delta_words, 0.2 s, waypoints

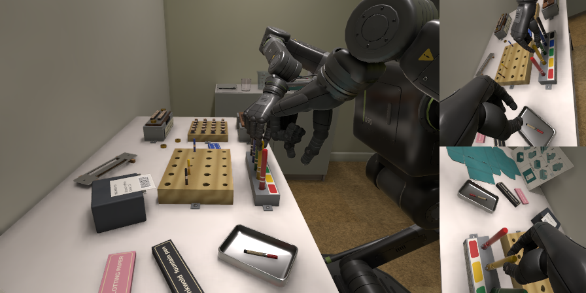R 119 259 636, -1 100 1, -69 0 -73, 1, tips 15 35 125, 16 59 126, 7 44 65, -10 41 58, -22 41 53. L 139 178 396, 0 100 0, 57 0 -82, 5, tips 16 -32 124, 16 -62 125, 7 -43 75, -10 -40 66, -22 -39 60. Base. Camera 402, 0 39 92, 100 -1 0

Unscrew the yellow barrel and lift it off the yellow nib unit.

R right 0 tipnear 1 ccw 19 close 1t501510497i501489497m500500499r500500500l500500499 L right 0 open 1t500500500i500500500m500500499r500499500l501500499 B500500500
